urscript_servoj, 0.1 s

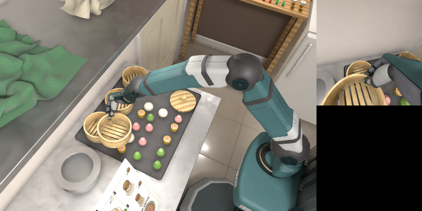R joints -8 38 92 17 57, 700 130 163, 7 52 -85, 78 -56 -28, 0, tips 14 40 124, 20 53 125, 5 56 125. Torso joints 691. Base. Camera 300 545 1016, 24 -54 -81, -87 -49 7
servoj([-0.1436, 0.6682, 1.6117, 0.3025, 0.9912])
rq_move(255)
set_thumb([0.014, 0.040, 0.124])
set_index([0.020, 0.053, 0.125])
set_middle([0.005, 0.056, 0.125])
set_torso([0.691])
set_base([0.000, 0.000, 0.0000])

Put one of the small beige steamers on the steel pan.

servoj([-0.2097, 0.7359, 1.4964, 0.3510, 0.9916])
rq_move(254)
set_thumb([0.018, 0.055, 0.119])
set_index([0.020, 0.044, 0.121])
set_middle([0.005, 0.051, 0.123])
